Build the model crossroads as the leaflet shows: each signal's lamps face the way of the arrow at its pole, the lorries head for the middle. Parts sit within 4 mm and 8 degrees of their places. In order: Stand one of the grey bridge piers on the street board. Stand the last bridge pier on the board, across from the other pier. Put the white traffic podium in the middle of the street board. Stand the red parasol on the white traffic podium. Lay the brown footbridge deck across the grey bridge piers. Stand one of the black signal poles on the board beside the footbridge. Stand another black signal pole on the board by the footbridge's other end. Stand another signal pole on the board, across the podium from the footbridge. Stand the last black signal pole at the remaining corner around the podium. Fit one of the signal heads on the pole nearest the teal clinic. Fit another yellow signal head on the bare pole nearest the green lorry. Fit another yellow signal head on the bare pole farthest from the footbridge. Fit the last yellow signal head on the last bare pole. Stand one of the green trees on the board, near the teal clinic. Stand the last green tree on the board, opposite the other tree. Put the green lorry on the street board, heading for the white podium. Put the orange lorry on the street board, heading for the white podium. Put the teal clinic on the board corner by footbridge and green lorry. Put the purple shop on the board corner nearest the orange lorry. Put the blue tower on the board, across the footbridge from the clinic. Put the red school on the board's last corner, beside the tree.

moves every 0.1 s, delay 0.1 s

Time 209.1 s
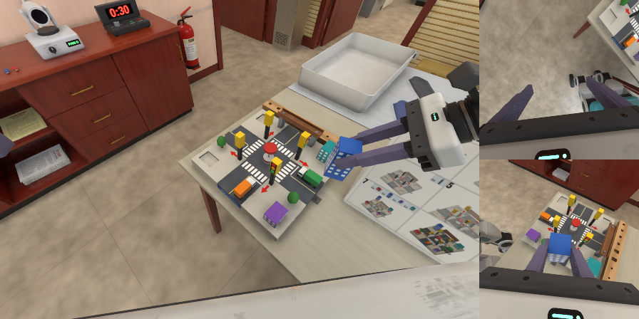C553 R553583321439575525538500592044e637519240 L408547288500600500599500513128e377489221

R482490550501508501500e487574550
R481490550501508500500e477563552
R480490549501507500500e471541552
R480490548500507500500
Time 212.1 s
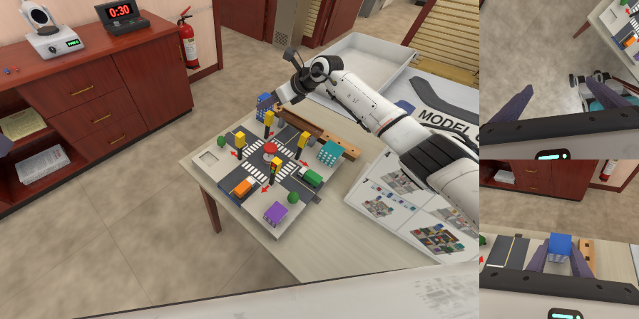C553 R521613400453575547571500570044e584567300 L408547288500600500599500513128e377489221

R500505500
R500505500
R500505500
R500504500
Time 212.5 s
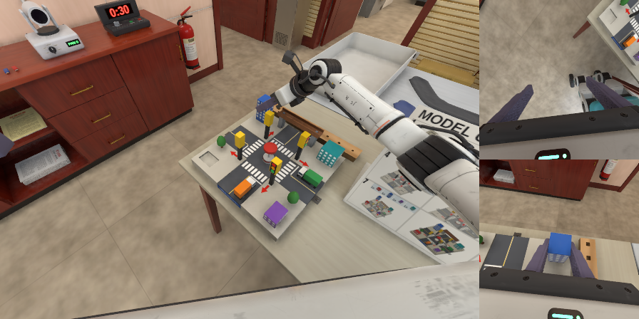C553 R521615400453575547571500570044e584568300 L408547288500600500599500513128e377489221

hold
hold
R500501500500500500514
hold
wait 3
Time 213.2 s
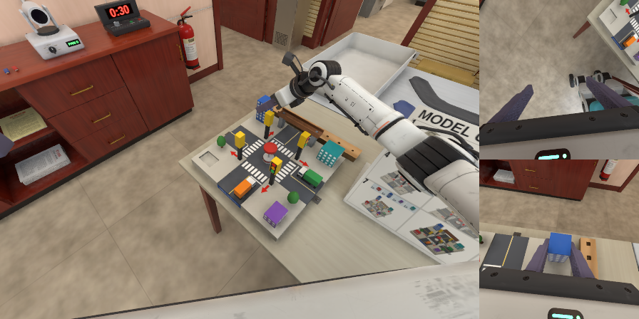C553 R521616400453575547571500570045e584568300 L408547288500600500599500513128e377489221

hold
R500496500
R500489500
R500479500501500500500
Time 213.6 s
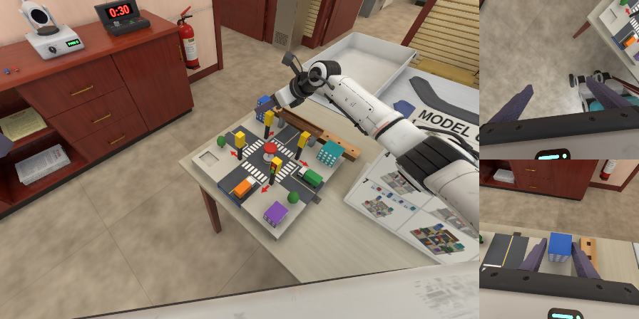C553 R521615400453575547571500570058e584568300 L408547288500600500599500513128e377489221

R500470500
R504467494499494499500
R512468482498484498500
R517474472497477497500
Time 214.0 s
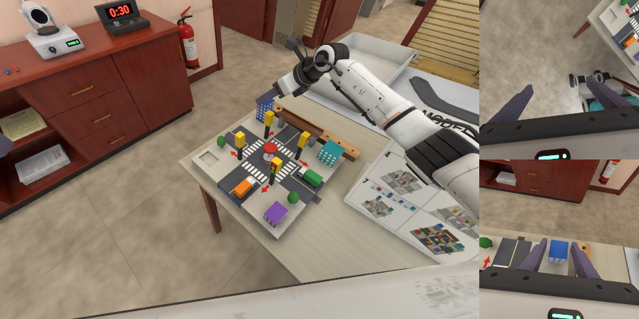C553 R522604399452575546569500573058e586564301 L408547288500600500599500513128e377489221

R521481468497473496500
R522485466497471495500
R522487465498470495500
R522488466498470495500
